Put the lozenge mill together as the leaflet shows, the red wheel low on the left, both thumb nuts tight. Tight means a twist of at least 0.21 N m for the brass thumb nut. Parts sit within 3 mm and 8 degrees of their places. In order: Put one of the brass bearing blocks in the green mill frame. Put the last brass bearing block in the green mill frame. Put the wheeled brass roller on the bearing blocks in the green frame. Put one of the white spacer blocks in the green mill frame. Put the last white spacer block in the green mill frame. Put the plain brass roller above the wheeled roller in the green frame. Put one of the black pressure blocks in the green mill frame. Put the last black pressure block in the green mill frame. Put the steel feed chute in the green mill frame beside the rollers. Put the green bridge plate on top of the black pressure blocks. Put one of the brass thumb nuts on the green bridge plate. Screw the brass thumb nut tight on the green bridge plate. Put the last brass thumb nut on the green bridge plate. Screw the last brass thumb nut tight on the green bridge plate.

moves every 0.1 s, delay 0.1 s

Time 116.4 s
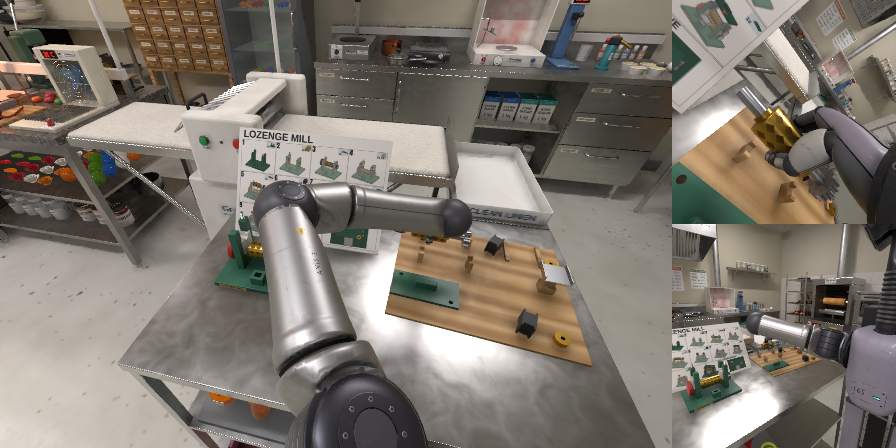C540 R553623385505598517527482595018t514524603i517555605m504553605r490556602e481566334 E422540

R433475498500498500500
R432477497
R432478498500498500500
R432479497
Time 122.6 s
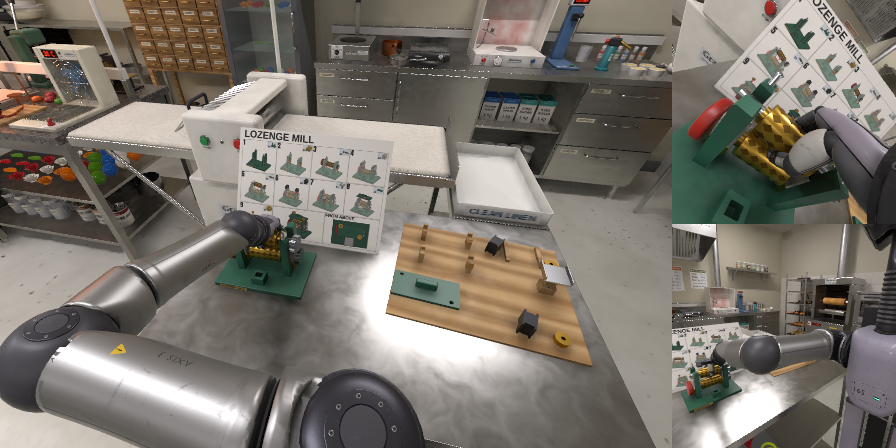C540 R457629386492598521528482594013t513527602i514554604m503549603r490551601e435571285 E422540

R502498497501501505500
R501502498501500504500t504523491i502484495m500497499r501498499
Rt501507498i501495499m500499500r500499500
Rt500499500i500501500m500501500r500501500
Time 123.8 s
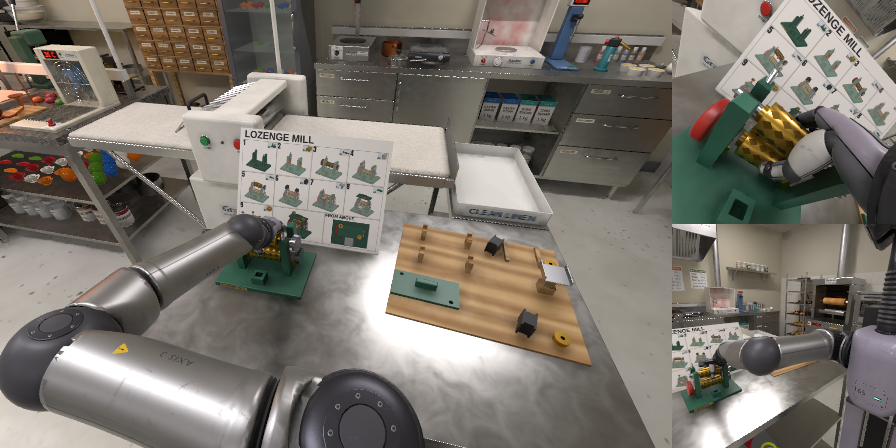C540 R457630386487597522530483594050t512508604i516572605m503569605r490569603e435572286 E422540

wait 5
R500500500
hold
hold
R500500499
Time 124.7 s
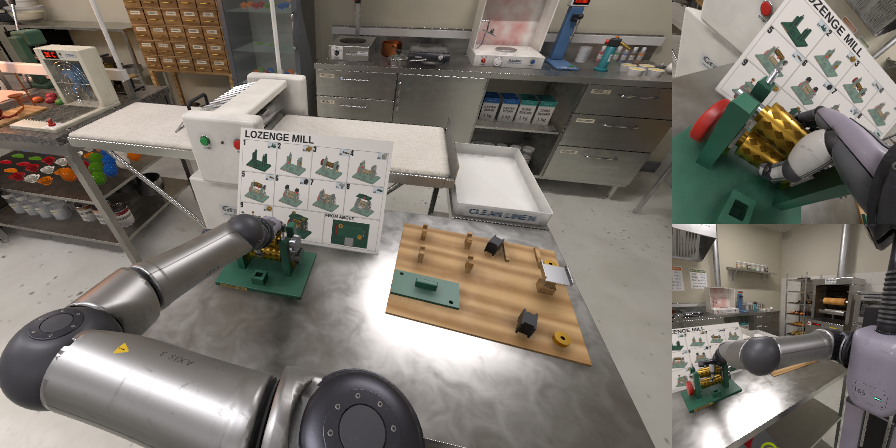C540 R456630386487597522530483594052t512507604i518572605m503572605r490572602e435572286 E422540

hold
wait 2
R500498499499499498500
R500497500499497495500
R500496500499496493500
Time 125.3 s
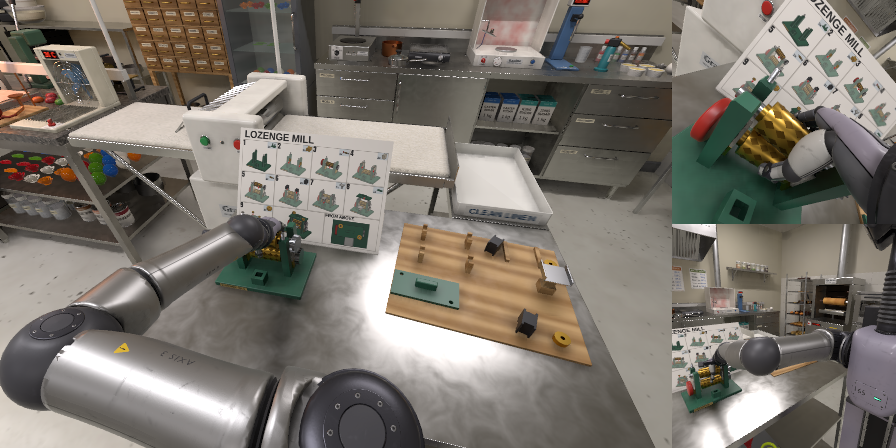C540 R456630386488597521530483594052t512507604i518572605m503572605r490572602e435572286 E422540

R501496500498496492500
R501496500498496491500
R501495500498496491500
R500496500498496492500
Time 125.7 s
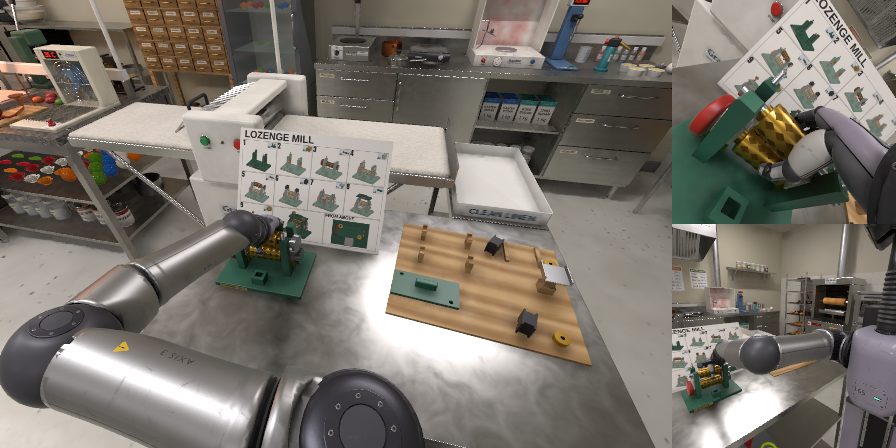C540 R457629386496598519523482596052t512507604i518572605m503572605r490572602e435571286 E422540

R500496499498497493500
hold
hold
hold
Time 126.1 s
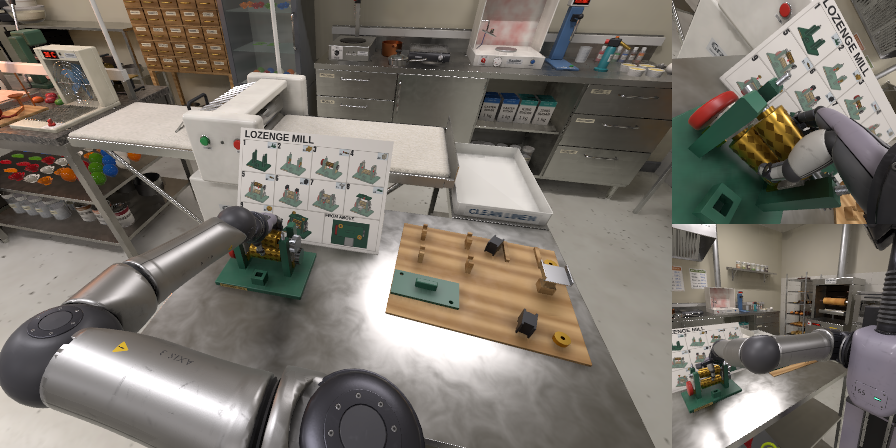C540 R457628386503599517519483597052t512507604i518572605m503572605r490572602e435571286 E422540

Rt500505500i500496500m500496500r500496500
Rt500513500i500488500m500488500r500488500
Rt500513500m500488500r500488500
Rt500511500i500488500m500488500r500488500
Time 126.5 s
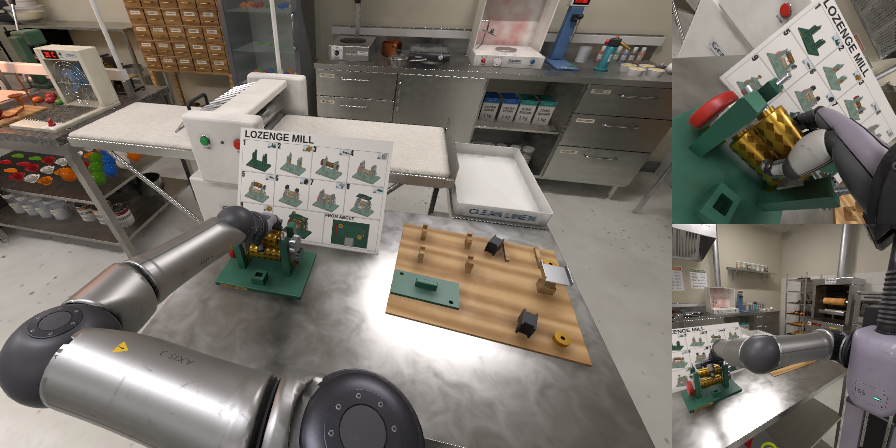C540 R457628386503599517519483597037t512515604i518564606m503564605r490564602e435571286 E422540

Rt500510500i500488500m500489500r500489500
Rt500508500i500496500m500495500r500494500
Rt500499500m500497500r500494500
Rt502515495i499488496m500498498
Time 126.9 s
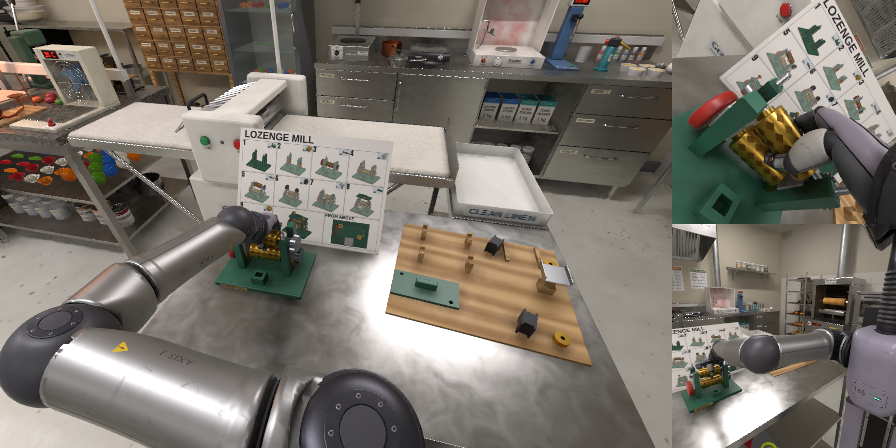C540 R457628386503599517519483597022t512521605i518559606m503553605r490553603e435571286 E422540

Rt503530488i499479493m501493497r500495498
Rt505538480i499474489m501490495r501492497
Rt504534482
Rt504533483i499476491
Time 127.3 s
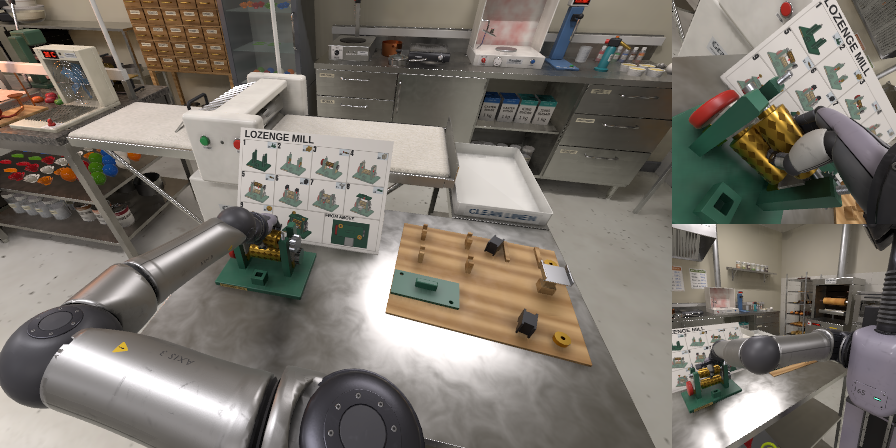C540 R457629386503599517519483597013t514527603i519555604m504549603r490550602e435571286 E422540

Ri497479492m500494497
Rr500493497
hold
hold
hold
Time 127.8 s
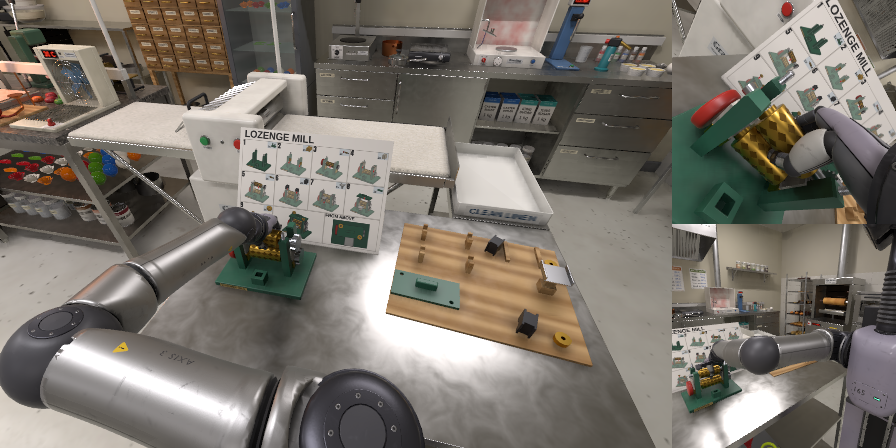C540 R457629386503599516519483597013t512526602i516554604m504549603r489550602e435571286 E422540

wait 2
R501495499501498499500
R501495498501497499500
R502496498500496500500
R502496498500496500500
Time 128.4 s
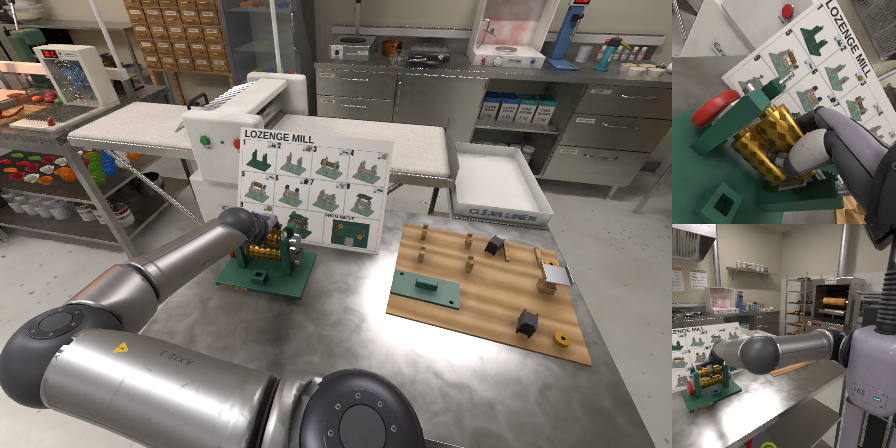C540 R457629386503598517517483597013t513526602i516554604m504549603r489550602e435571286 E422540

R502497498
hold
R501498498t503532484i501478492r501493497
Rt502525490i501483495m500496498r501495498
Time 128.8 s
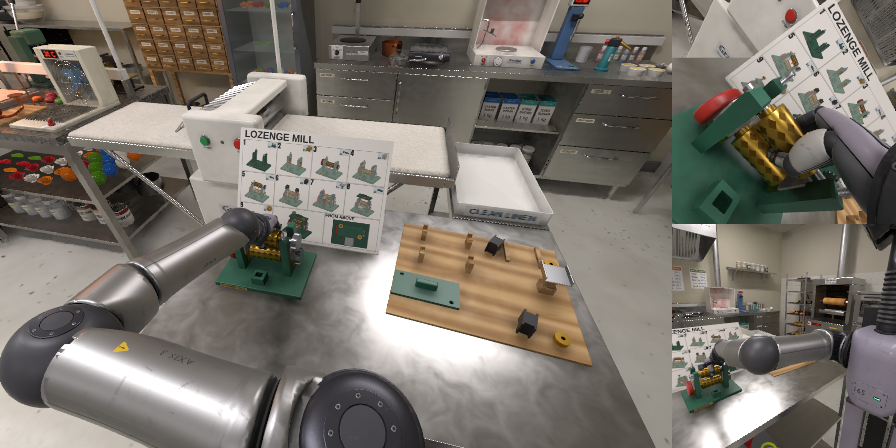C540 R457629386503599517514483598012t513527602i516554604m504549603r489550602e435571286 E422540

R501499499t500509498i500494499m500499500r500498500
R501499499500501500500t500499500i499500500m500501500r500501500
Rt500499500i499501500m500502500r500502500
R501499499500502500500t500502499i500499499m500500499r500500499
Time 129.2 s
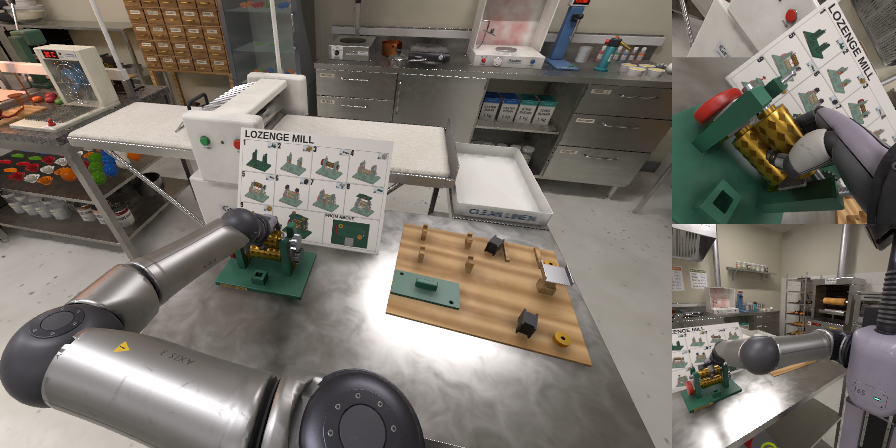C540 R457629386503599517514483598016t513524603i516556605m504550604r489551602e435572286 E422540

Rt501503499i500500499m500500499r500500499
Rt501500499i500504500m500504499r500504499
R501497498501501500500t500489501i500517501m500518500r500515499
R501497498t500485501i501518501m500520500r500517499
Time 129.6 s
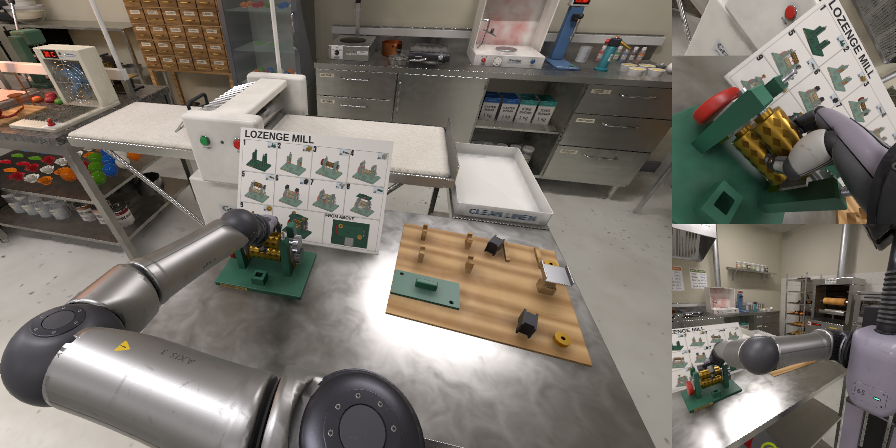C540 R457630386503599517515483597023t513520603i516558604m504554604r489555602e435572286 E422540

Rt500486501i502509501m500516500r501515499
Rt500495500m500505500r501507500
Rm500500501r500502501
hold
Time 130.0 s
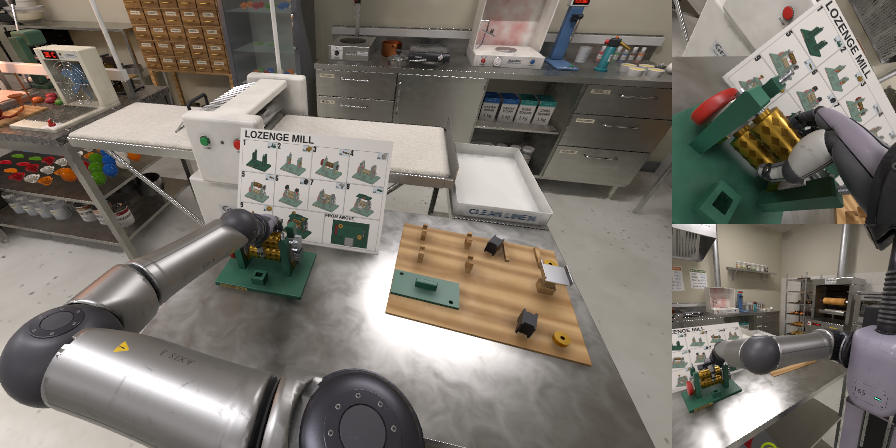C540 R457629386503598518516482597055t513505604i517572606m504573604r489573601e435571286 E422540

Rr500499500
hold
Rt500501501
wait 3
R500491498
R500481497
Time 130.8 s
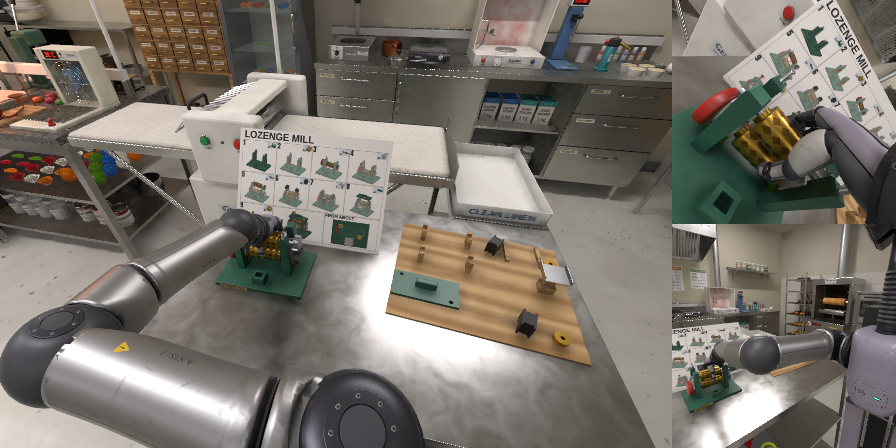C540 R457629386503598517516482597052t513507605i518572606m504572605r489572602e435572286 E422540

R500469495e500485492
R500462494
R500458493
R500458494
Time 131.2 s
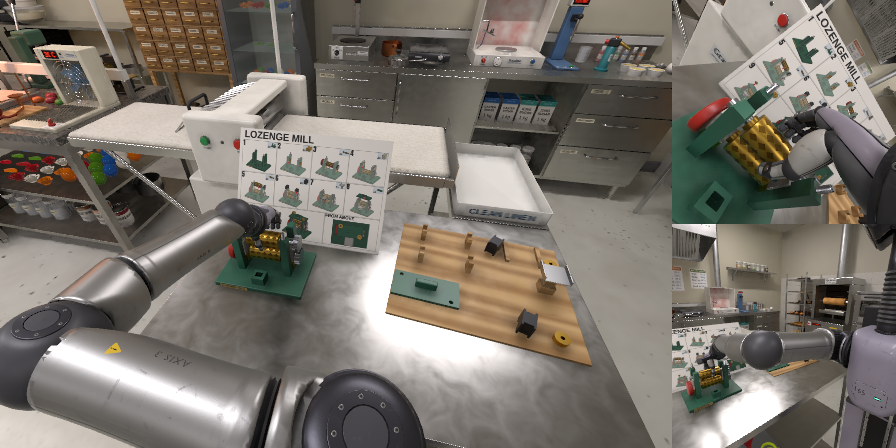C540 R457621385503598518516482597052t513507605i518572606m504572605r489572602e435567284 E422540

R500463495
R500471497e502490497
R500482498
hold
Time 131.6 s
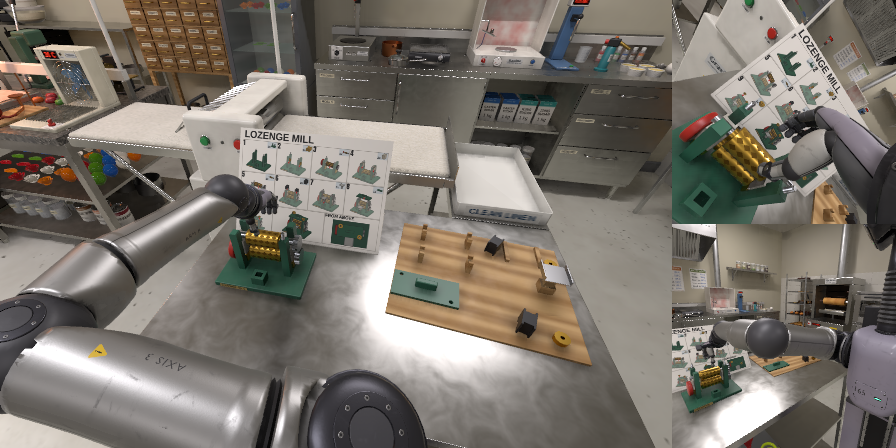C540 R457609384503598517516482597052t513507605i518572606m504572605r489572602e436561282 E422540

hold
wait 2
Rt500499500i500501500
Rt500496500i501505500m500503500r500494499
Rt500489500i501512500m501508501r500480492
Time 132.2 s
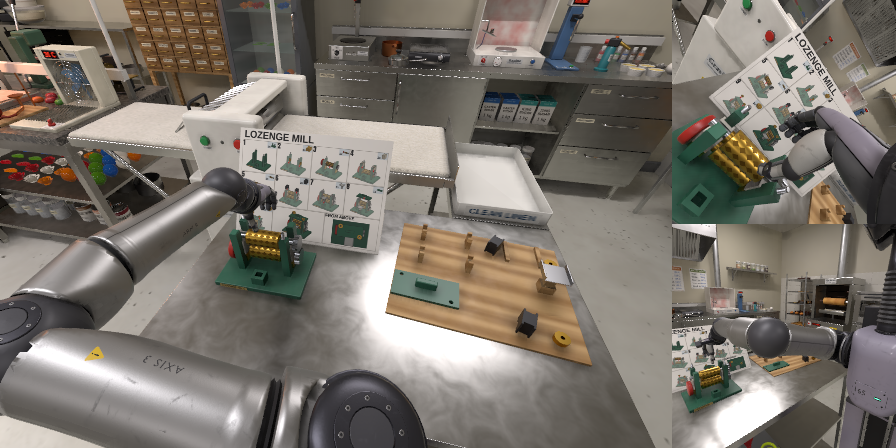C540 R457607384503598517516482597052t513507605i518572606m504572605r489572602e436561281 E422540

Rt500485499i502514499m501514500r501465474
Rt500487498i502512498m501514499r502470461
Rm501510499r502484464
hold
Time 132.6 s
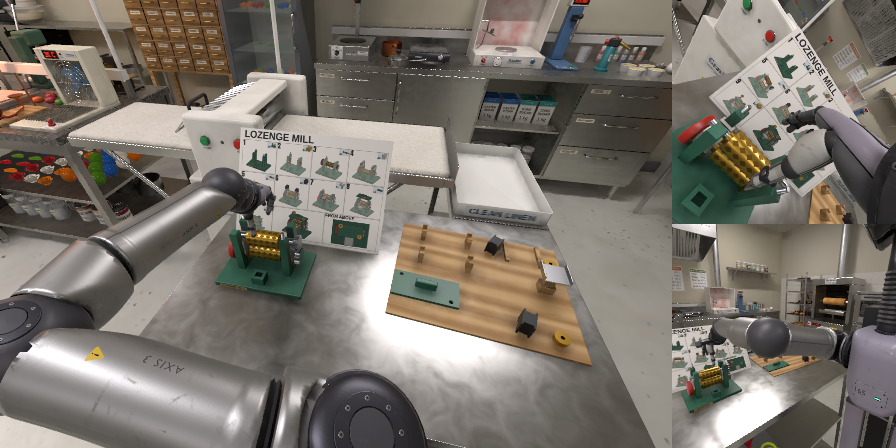C540 R457607384503598517516482597080t513493604i520587605m504585606r491537576e436561281 E422540

hold
Rr500500498
hold
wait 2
R504495499500504502500t500505501i500496501m500497500
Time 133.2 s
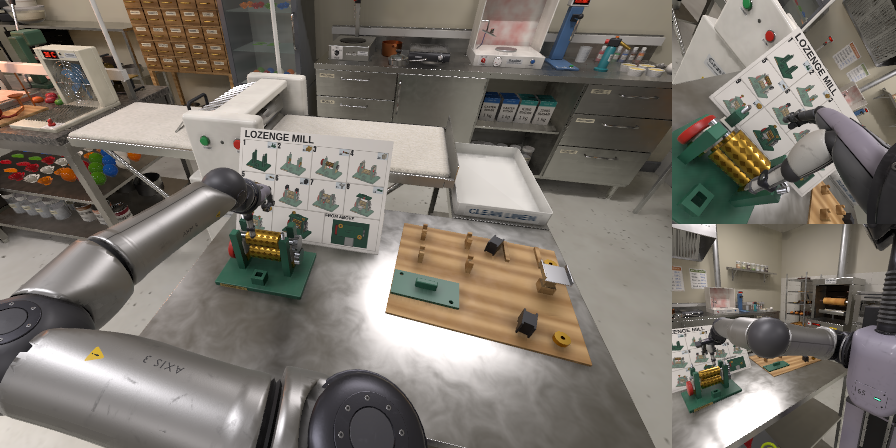C540 R457607384503598517516482597081t513490603i520589604m505590605r492534556e436561281 E422540

R509492499500508504500t500516501i500485501m500489500
R516491499500514506500t500516501i500485501m500488500
R522492499501518508500t500513500i500488500m500488500
R528493499502521509500t500506500m500490500
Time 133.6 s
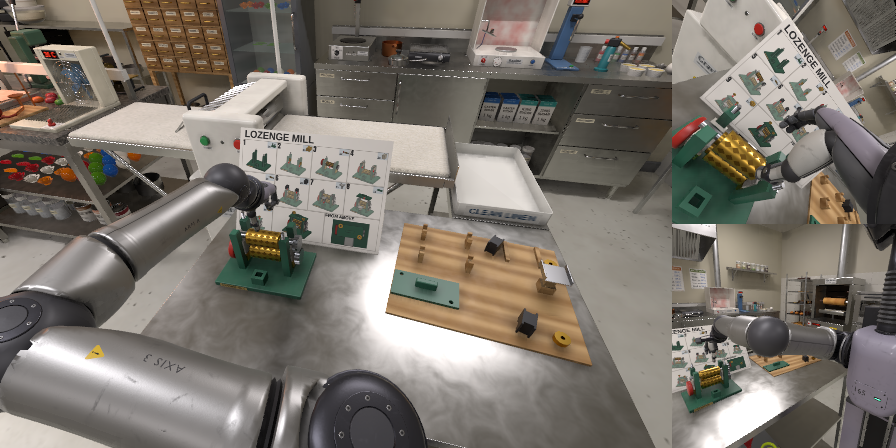C540 R460605384500599517527484595060t513504604i520575605m505579605r492534556e436560282 E422540

R533495500503522509500i500496500m500495500e501504509
R538496500503522509500t500502500i500499500m501500500e501505511
R542498500503522509500t499500500i500499500m500498500e502505514
R547499500504522509500
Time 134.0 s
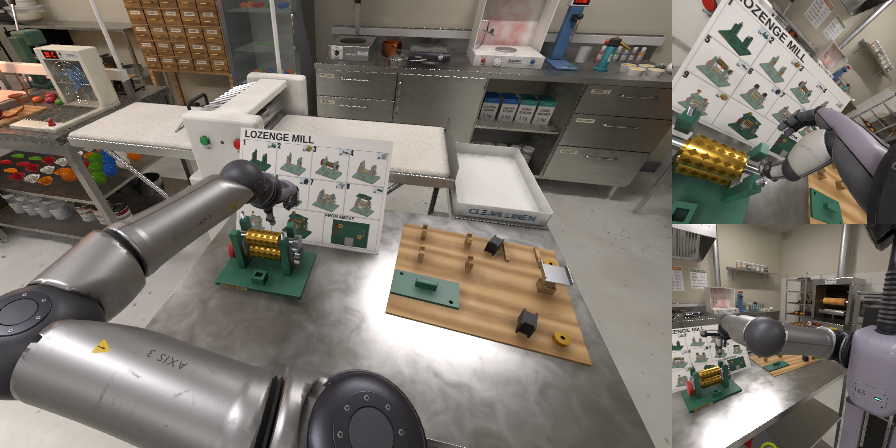C540 R471604384494598521551485585050t513509604i520571605m506573605r492534556e436561284 E422540

R551500501505523509500
R555501501506523509500e508498523
R558502501506523508500t501500500e509500526
R562504501507523508500e511501529
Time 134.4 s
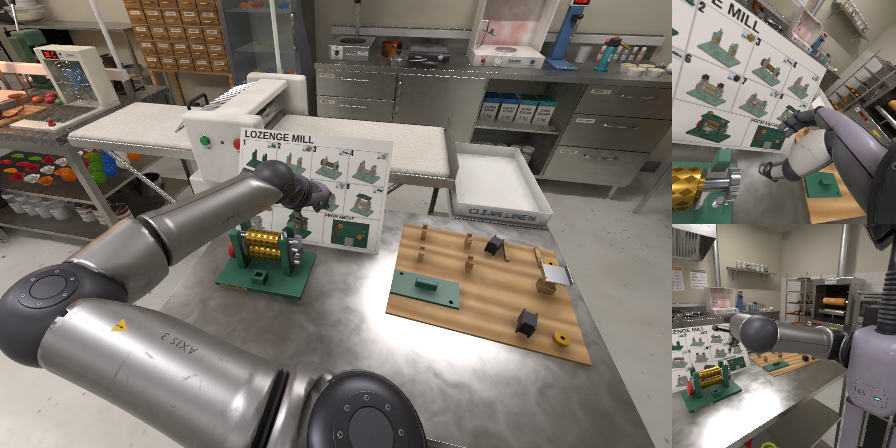C540 R487604385490595528573488567049t512509604i520570605m505570605r492534556e438561290 E422540

R564505501507522507500e514501532
R565506501508522506500e517501534
R566506501508522506500e520501536
R567507501509523505500e522504537
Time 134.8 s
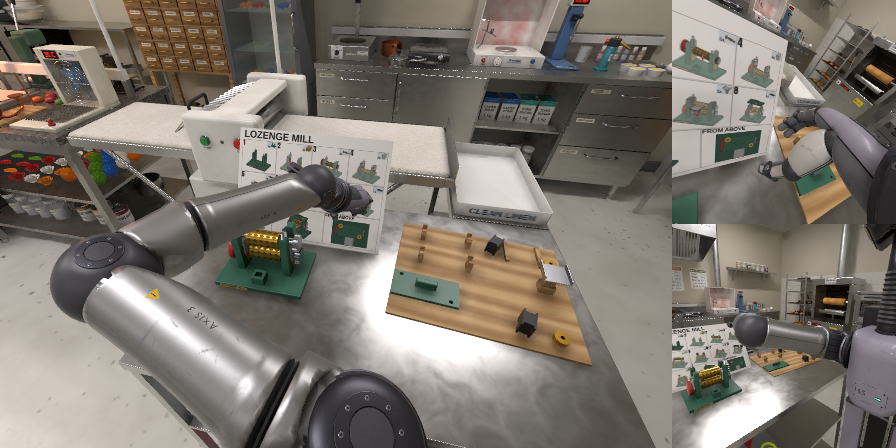C540 R509606386491592539588490546049t513509604i520570605m505570605r492534556e442560300 E422540

R568508501509523505500e525505538
R569508501509523504500e528507538
R569509501509523504500e531509538
R568509501510523503500
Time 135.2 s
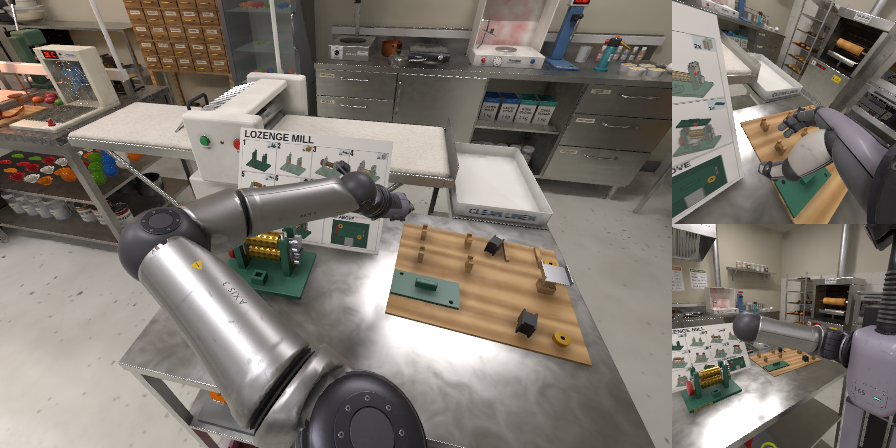C540 R532608387497587549598492520049t513509604i520570605m505570605r492534556e450562313 E422540

R566510501510522502500
R564510501511522501500
R563511501511522501500e537517529
R561511501511523500500
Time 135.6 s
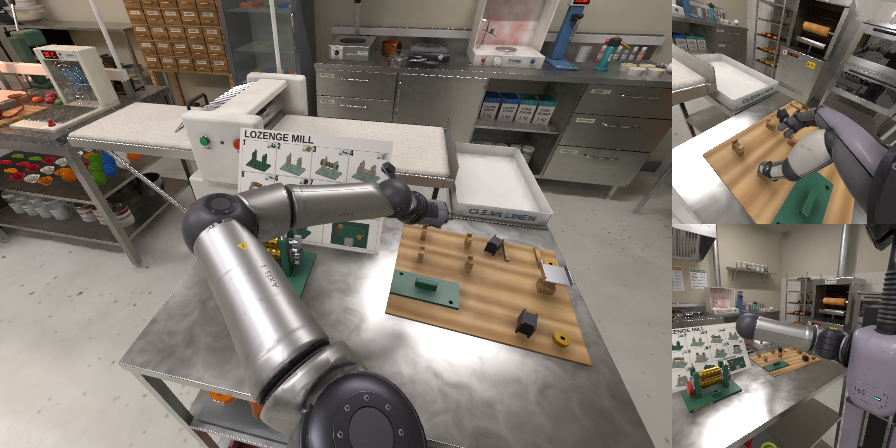C540 R554612388509581558600494493049t513509604i520570605m505570605r492534556e462565324 E422540

R558511502510523500500
R554511502510523499500
R551512502510523498500
R547511501511523497500
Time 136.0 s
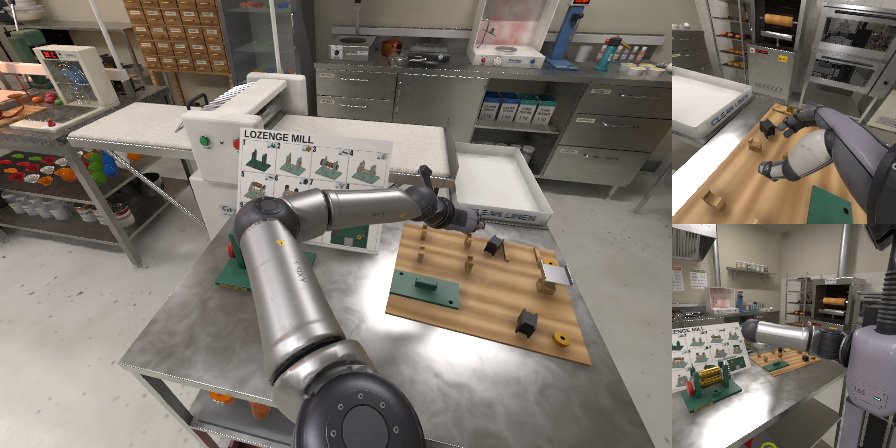C540 R574616389525574563594496467049t513509604i520570605m505570605r492534556e474572333 E422540

R543511501511523497500
R538511501510523496500
R533511501510522496500
R530513501509521495500
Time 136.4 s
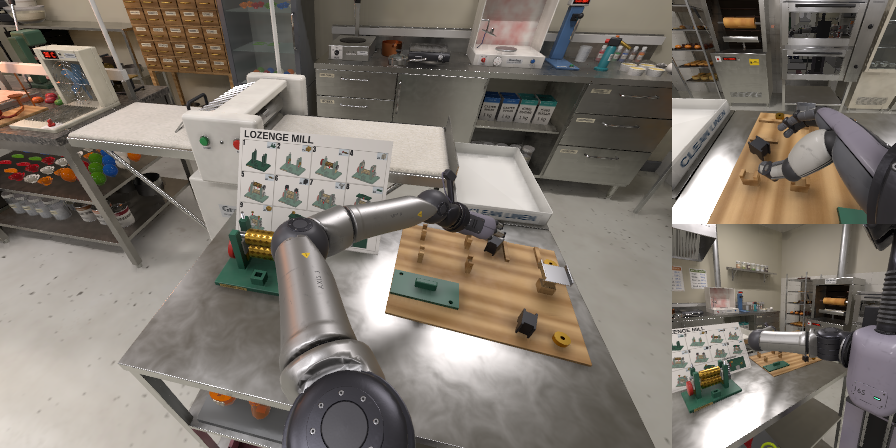C540 R589620390544566561582498443049t513509604i520570605m505570605r492534556e485585336 E422540

R526515500508519495500
R518519500506514496500
R510521499504508498500
R504516499
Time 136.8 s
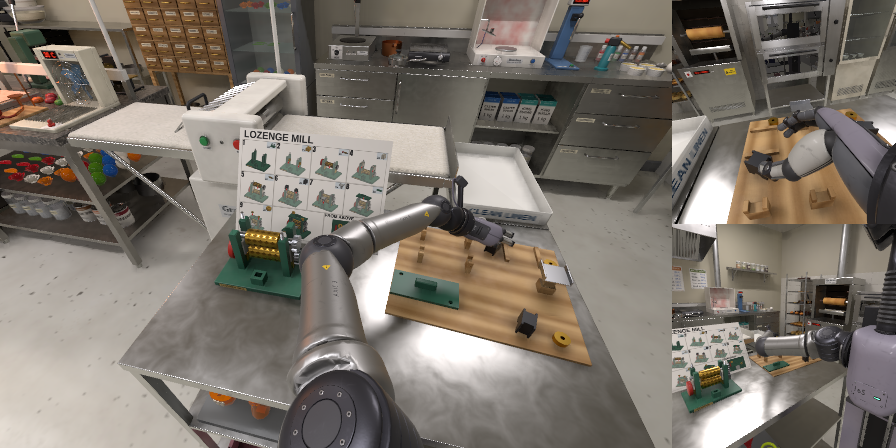C540 R597626390559558556570499428049t513509604i520570605m505570605r492534556e495594336 E422540

hold
hold
Rt500503500i500496500m500496500
Rt500510499i499495500m500495499r500500499
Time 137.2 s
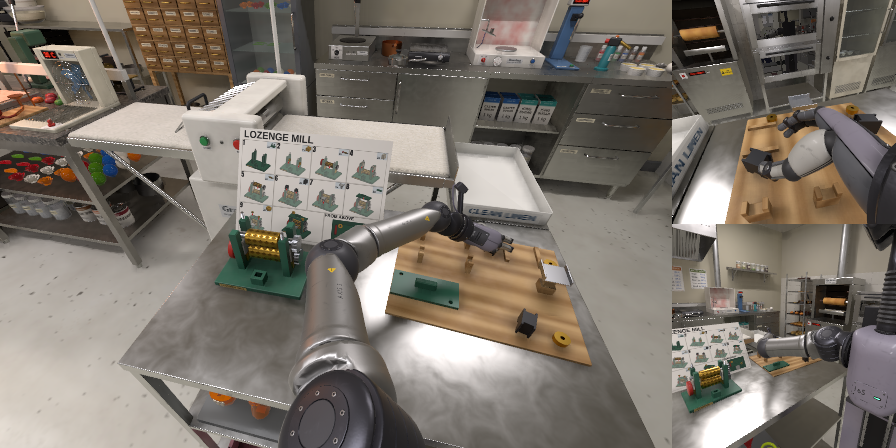C540 R598629390560557556568500427049t513509604i520570605m505570605r492534556e497596336 E422540

Rt500503500i500497500m500497500
Rt500512498i500494499m500494499r500500499
Rt500497500i501500500m500500501r500500501
Ri500501500r500500501
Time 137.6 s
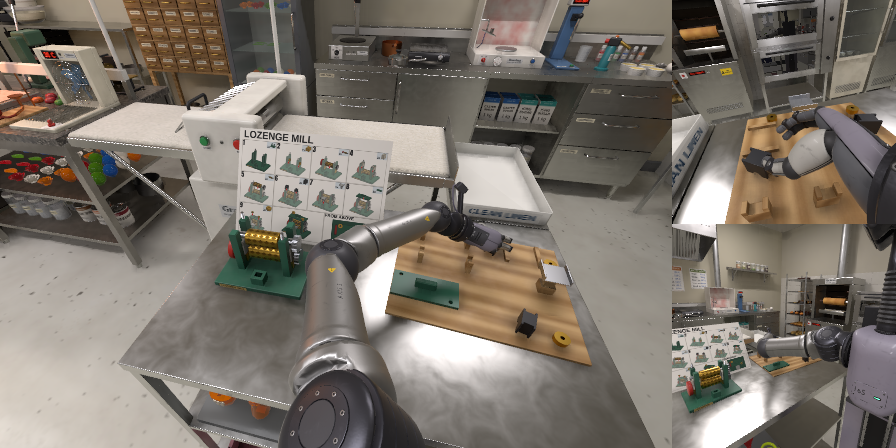C540 R598629390560558556568500427033t513518604i520564605m505564605r492534555e497596336 E422540

hold
Rm500501500
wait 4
R498499499
hold
hold
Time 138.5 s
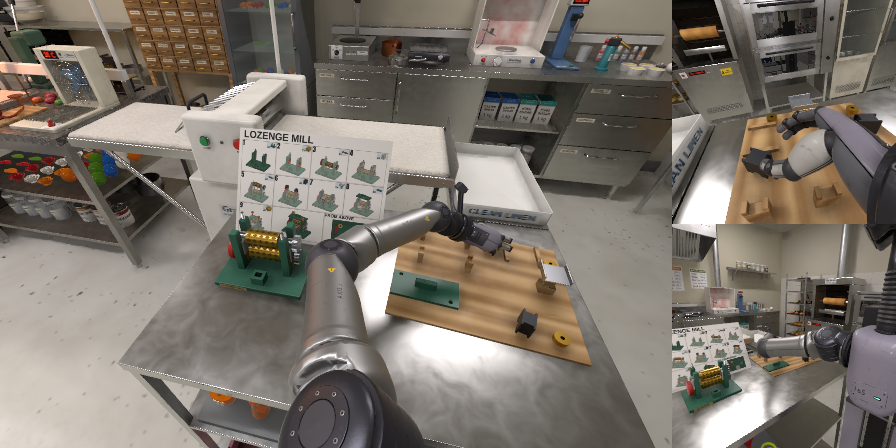C540 R598629390560558556568500427042t513512604i520566605m505566605r492534556e497596336 E422540

hold
hold
R503508504
R508517509500501499500
R511524511
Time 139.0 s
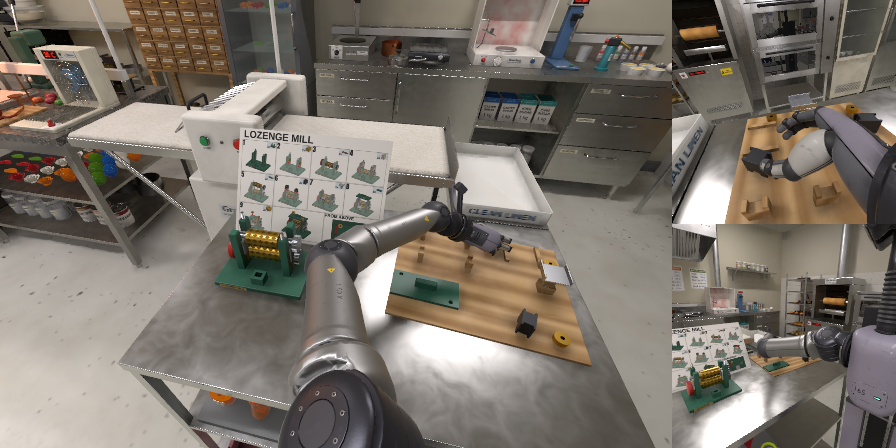C540 R598630391560558556568500427042t513512604i520566605m505566605r492534556e498597336 E422540

R511525511
R508522508
R506517506
R503510503
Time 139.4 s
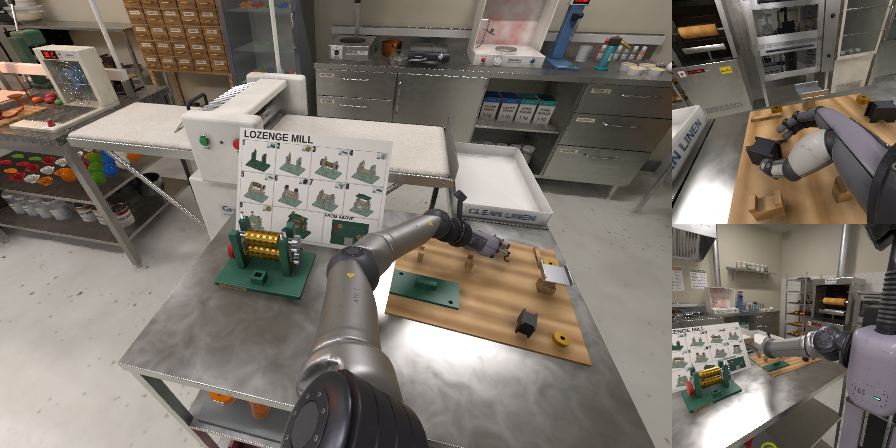C540 R602639394561557555568499426042t513512604i520566605m505566605r492534556e507600335 E422540

hold
hold
Rt500505500i500496500m500495499
Rt500512500i500489500m500489499
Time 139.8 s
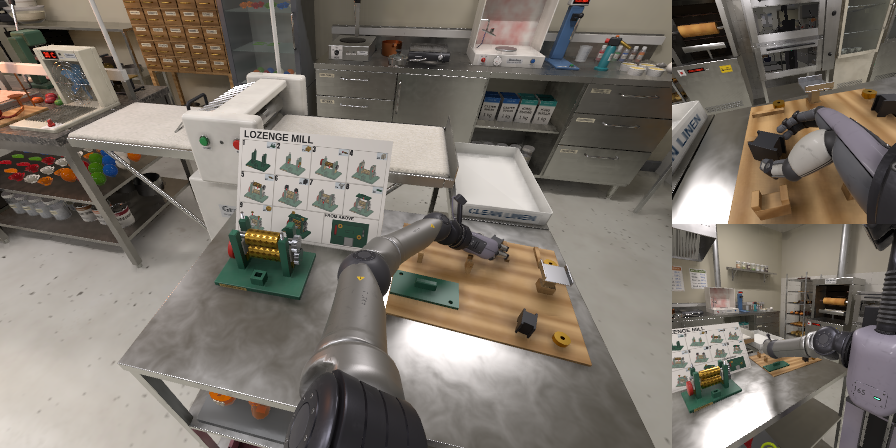C540 R603641395561557555568500426042t513512604i520566605m505566605r492534556e511601334 E422540

Rt500510499i500495500m500495499r500500499
Rt500501500m500499500
Rt499500500i500499500m500499500
Rt501516496i499490498m500491498r500500499
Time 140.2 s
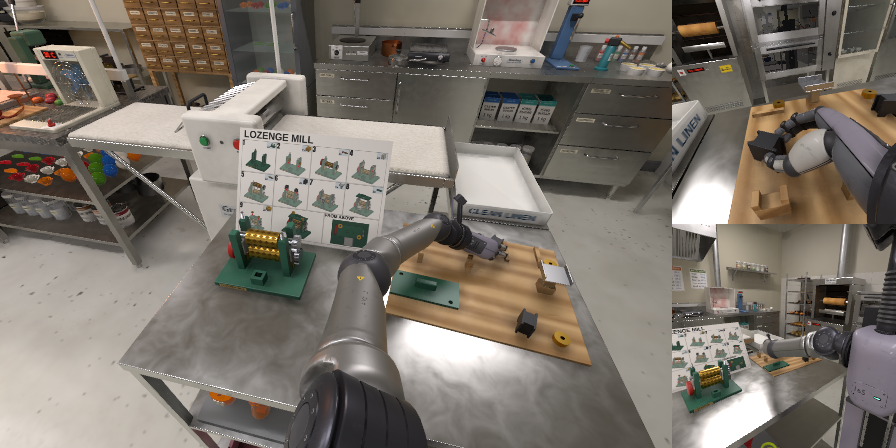C540 R603641395560557555568500426027t513521604i520560605m505560605r492534555e511601334 E422540

Rt503531488i498483495m499484494r500500497
Rt505536482i498480493m499482492
R499497499t505535483
R499489499t505535482i497479492m500481491r500500498
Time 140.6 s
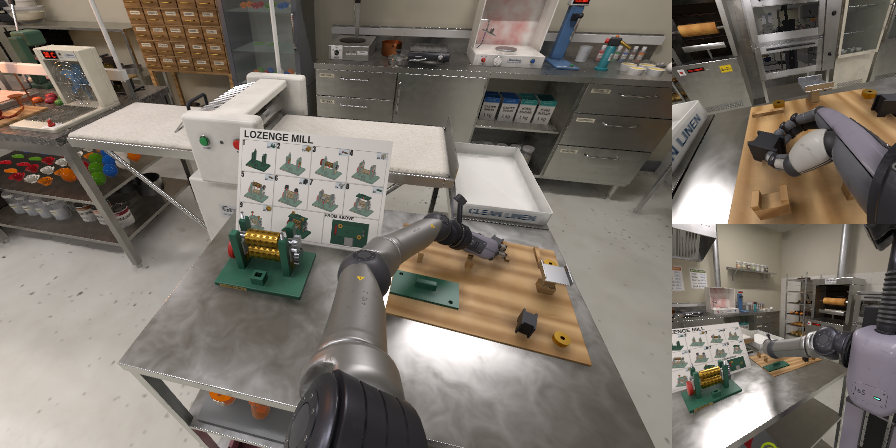C540 R603641395560557555568500426021t513523603i520557605m505557604r492534553e511601334 E422540

R499479499t504533484i497480493m500482492r500500498
R499470499t504529487i497483494m499484494r500500498
R499467498t503526490i498486496m498487495r500500498
R499474498t503522492i498488496m499489496r500500498
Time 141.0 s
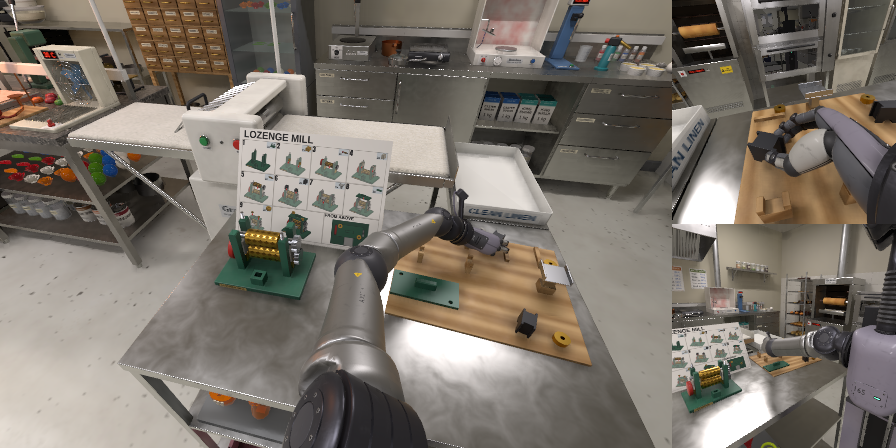C540 R603637396560557555568500426021t512523604i520556605m506557604r492534550e509599335 E422540

Rt502518494i499489497m500491497r500501498
Rt501516495i500491497m500492497
Rt501514496i499491498
Rt501515496i499491498r500501499
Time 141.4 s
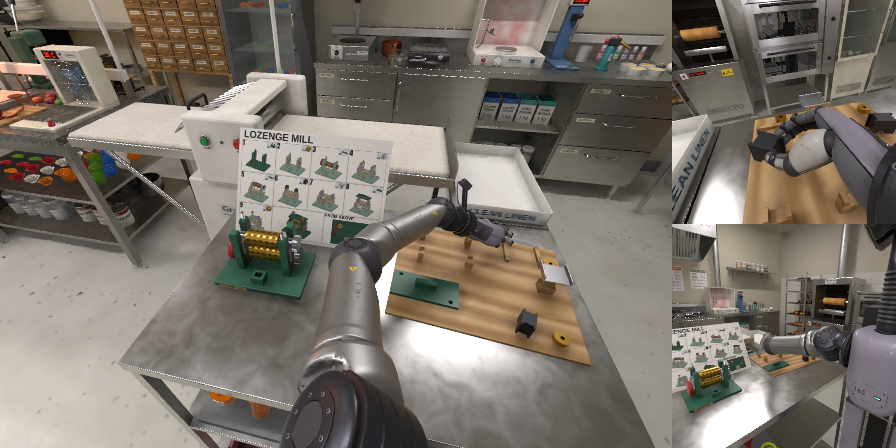C540 R603630395560557555568500426022t513522604i520557605m505557605r492535548e507596336 E422540

Rt501517495
R494496498500499500500t501518494i499491497
R485489497500497500500t502521493i499489497m500490497r500501499
R471482496500494500500t502523492i499488496m500489496
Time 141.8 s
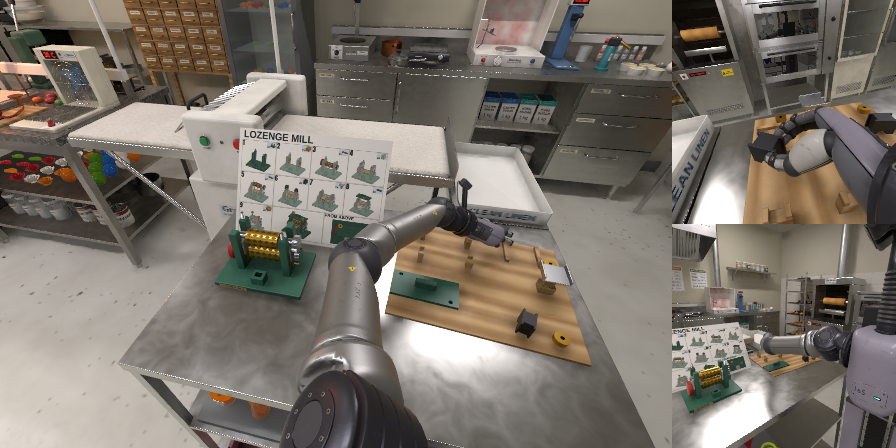C540 R603630395560557556568500427022t512522604i519556605m505556604r492536547e506596336 E422540

R456477495500492500500t503525491i499487496m500487496
R444475495500491499500e438498492
R436476495500491499500t503524492m500488496
R433477494501491499500t503522493i498489497m500489496
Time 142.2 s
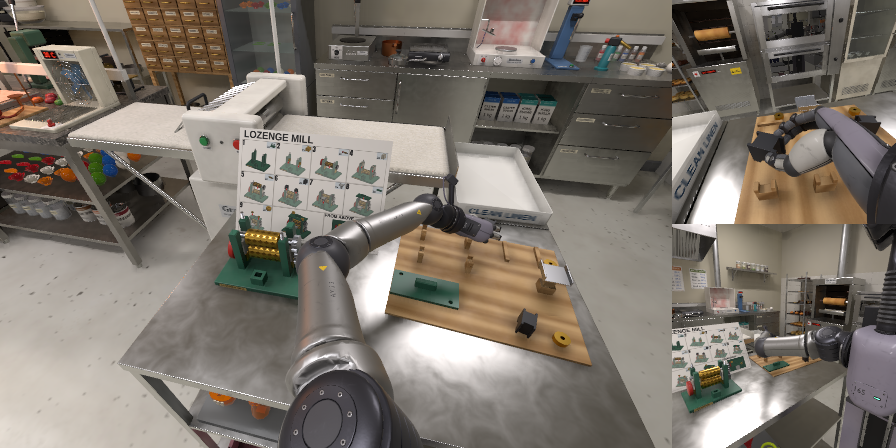C540 R590624394556558560574500432021t512522604i520556605m505556605r492536546e491594336 E422540

R432480494501492499500t502519495i498491498m500491497
R432481494500493499500t502516495i499492498m499492497
R432483494500494500500t502514496i499493498m499493497
R432484494500494500500t502512497m499494498
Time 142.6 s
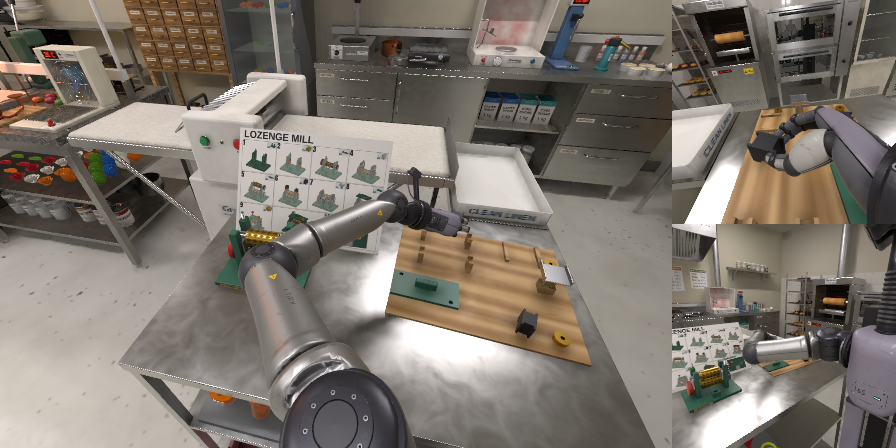C540 R568617393550557565580499440022t512522604i520556605m506556605r492536546e470592329 E422540

R432485494500494500500t501511497i499494498
R432486494500494499500t501514496i499493498e461504464
R432486494500495499500t501517495i499492498m500493497
R432487493500495499500t502520494i499490497m500491496
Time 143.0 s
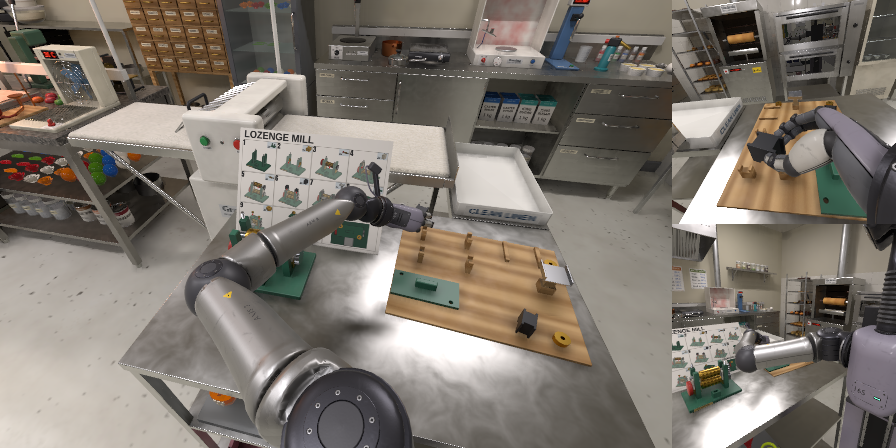C540 R545612392545557569584499446022t512521604i519556605m505556605r492536546e454591318 E422540

R432487493499495500500t502522493i499489497m500490496
R432488493499495500500
R432488494500494500500t502523493m500490496e479502465
R431488494500494500500t502522493e483503468
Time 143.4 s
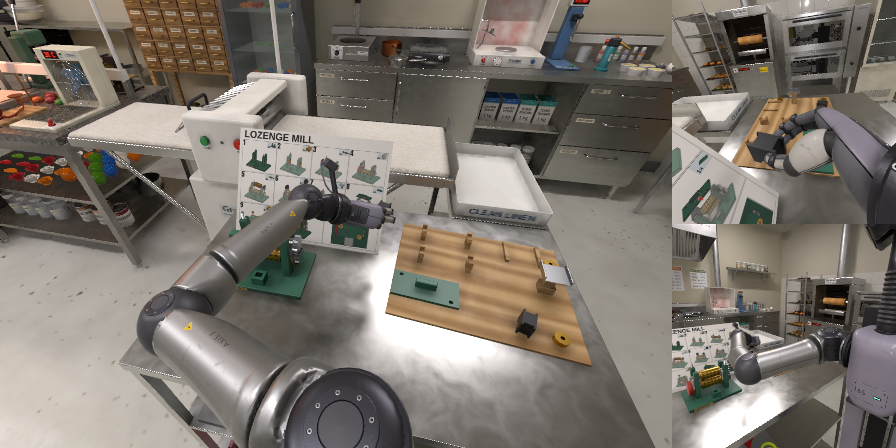C540 R522608390541557571587498451022t512521604i520556605m505556605r492536546e444592306 E422540

R431489494500494500500t502520494
R431489494500494500500t502518495i499491498m499492497
R432490494500494499500t502516495i499492498
R432490494500494499500t502515496i499493498m500493498
